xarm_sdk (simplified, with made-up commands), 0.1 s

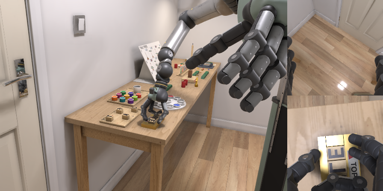R 411 -263 35, 30 36 -88, 80 -59 3, 45, tips 0 -33 145, 23 29 146, 0 29 146, -23 -22 97. L 513 443 428, 72 -3 -70, -4 -100 -1, 126, tips 0 76 145, 23 -74 147, 0 -74 147, -23 -74 147. Base. Camera 677 751 504, -20 -93 -32, -98 20 3
right.set_servo_cartesian([411.3, -262.7, 35.2, 178.0, -28.2, 54.4])
right.set_gripper_position(303)
right.move_thumb(0.0, -33.1, 145.0)
right.move_index(23.0, 29.2, 146.2)
right.move_middle(0.0, 29.5, 146.3)
right.move_ring(-23.0, -21.8, 97.3)
left.set_servo_cartesian([512.7, 442.7, 427.9, -179.4, -45.9, -2.9])
left.set_gripper_position(850)
left.move_thumb(0.0, 75.7, 144.9)
left.move_index(23.0, -74.1, 146.5)
left.move_middle(0.0, -74.1, 146.5)
left.move_ring(-23.0, -74.1, 146.5)
base.move(0.0, 0.0, 0.0)

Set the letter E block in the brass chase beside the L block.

right.set_servo_cartesian([413.4, -263.9, 35.4, 178.0, -28.2, 54.4])
right.set_gripper_position(302)
right.move_thumb(0.0, -33.5, 145.0)
right.move_index(23.0, 29.3, 146.0)
right.move_middle(0.0, 29.6, 146.2)
right.move_ring(-23.0, -21.6, 97.0)
left.set_servo_cartesian([512.7, 442.8, 427.9, -179.5, -45.9, -2.9])
